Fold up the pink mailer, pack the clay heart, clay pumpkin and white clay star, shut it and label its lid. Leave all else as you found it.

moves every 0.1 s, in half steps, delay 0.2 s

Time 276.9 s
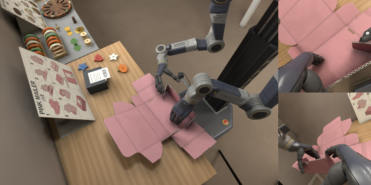C561 R534694368558521421423482438096t515488623i521606624m505607625r487607621l472604602e597677428 L544699333524596516578471555096t516508623i521395624m504394625r488393621l472396602e622676327

R511502496500498500500 Lm501488499
R483502502501502498500i500498501
R461500507504508495500
R444496524506512492500
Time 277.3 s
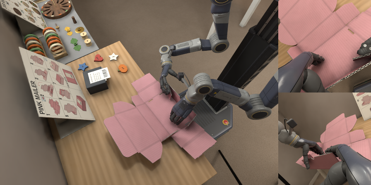C561 R540694367560521423424483437096t515488623i521607624m504607625r487607621l472604602e602675427 L544699333524596516578471555096t516508623i521395624m504394625r488393621l472396602e622676327

R438492545508512491500i500498500
R439490546509510486500
R444488537511512480500i500501500
R451486525515512476500
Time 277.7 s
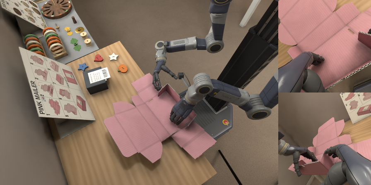C561 R529693373555521419419489442096t515488623i521605625m504607625r487607621l472604602e597677428 L544699333524596516578471555096t516508623i521395624m504394625r488393621l472396602e622676327

R456484513517512473500
R455482504517512470500
R455482502518512468500
R454484496518512468500 Lt500499501
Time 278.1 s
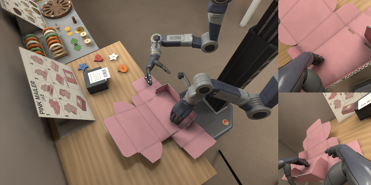C561 R517689380551520416414513451096t515488623i521606624m504607625r487607621l472604602e590678430 L544699333524596516578471555096t516508623i521395624m504394625r488393621l472396602e622676327

R454484490517514470500
R451486484518514471500
R452486476520512470500 Lt500498500
R452488471518512468500
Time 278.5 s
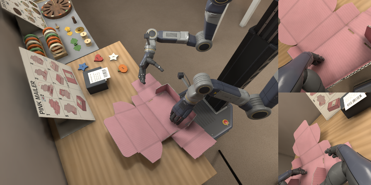C561 R507685379547520414416539463096t515488623i521606624m504607625r487607621l472604602e583678432 L544699333524596516578471555096t516510623i521395624m504393625r488393621l472396602e622676327

R448492465517512470500 Lt499498500
R440500456517510467500e419486517
R431512449517510467500
R425524444518510468500
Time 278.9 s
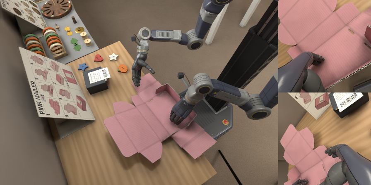C561 R498683373545521413424559475096t515488623i521606624m504607625r487607621l472604602e570677435 L544699333524596516578471555096t516508623i521395624m504394625r488393621l472396602e622676327

R424528435517508470500
R452522442512506476500 Lt500499500
R494510454507504485500
R520504462506504489500 Lt501498501m501487499
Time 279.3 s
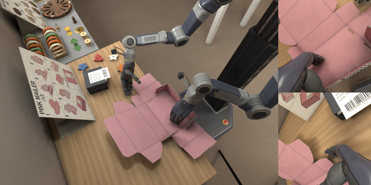C561 R480687359545521413442580489096t515488623i521606624m504607625r487607621l472604602e548670435 L544699333524596515578471555096t515509623i521395624m504394625r488393621l472396602e622676327

R526500465505504494500
R526490480503500497500
R530476501499496502500 Lm501487499
R534468509496494507500 Lt500498500
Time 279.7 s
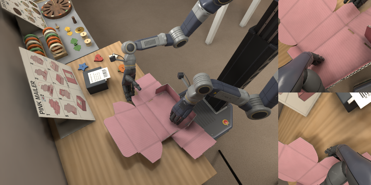C561 R484687352545521413447585493096t515488623i521606624m504607625r487607621l472604602e545669432 L544699333524596516578471555096t515509623i521395624m504394625r488393621l472396602e621676327

R540466505495492509500 Lt500499500
R542470493494490511500
R541478482493490512500m500499500r501498501 Lt500499500
R538488472491492511500
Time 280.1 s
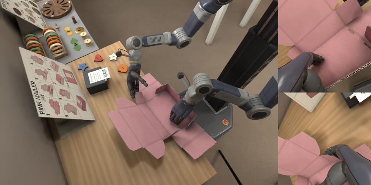C561 R492680353547521414443581489096t515488623i521606624m504608625r487608621l472605602e550672433 L544699333524596516578471555096t515509623i521395624m504394625r488393621l472396602e621676327

R538496464492494509500
R530504457495496506500m501498501
R522512454497498503500m501497501
R514524452499502502500
